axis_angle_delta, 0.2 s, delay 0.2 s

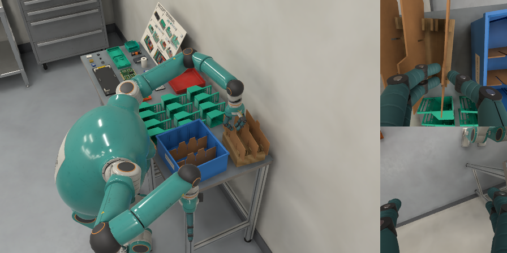R 299 -381 1043, -1 0 -100, 0 100 0, 126, tips 0 -75 146, 12 74 147, -12 74 147. L 549 133 962, 7 2 -100, -97 -24 -8, 10, tips 0 14 146, 12 -13 146, -12 -13 146. Base. Camera 243 -1112 2201, 6 71 -70, 100 -8 0

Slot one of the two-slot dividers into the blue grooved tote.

right position: 0.0 0.0 0.0; rotation: -0.36 0.75 0.56 0.1
left position: 0.0 0.0 -0.9; rotation: -0.40 0.87 0.29 0.1; gripper: 1.0; index: 0.0 0.0 0.0; middle: 0.0 0.0 0.0
